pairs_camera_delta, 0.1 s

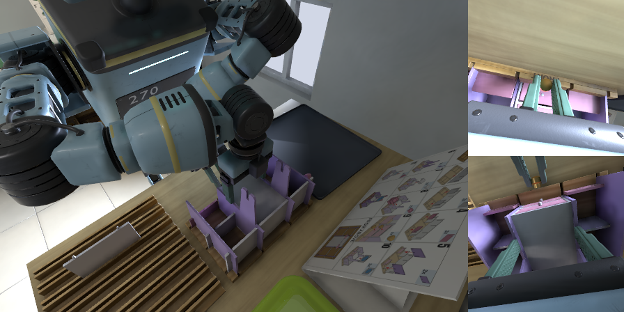R 29 67 541, 4 68 73, 75 -51 43, 91. L -31 78 659, 49 86 15, 75 -51 43, 20. Base. Camera 1322, -4 -68 -73

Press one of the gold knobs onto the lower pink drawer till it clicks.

R: position x=+0 y=+6 z=+6 rotation rx=+0.3 ry=+0.1 rz=-0.1 | L: position x=+2 y=+0 z=-3 grip=-19
